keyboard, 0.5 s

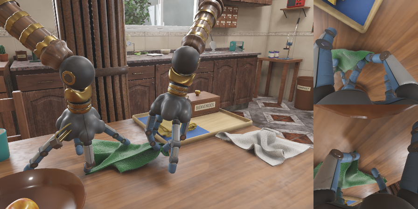R -227 361 585, -12 97 20, -52 -23 82, 60, tips 0 -39 178, 145 0 158, 0 40 179, -146 0 158. L 15 342 621, -25 97 -5, 94 25 23, 5, tips 0 12 175, 116 0 177, 1 -13 175, -116 0 177. Base. Camera 389, 0 30 95, 100 0 0

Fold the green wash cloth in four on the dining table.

R> d6 r2 s12 i5 e1 j1 x1 thumb 0 2 0 L> x5
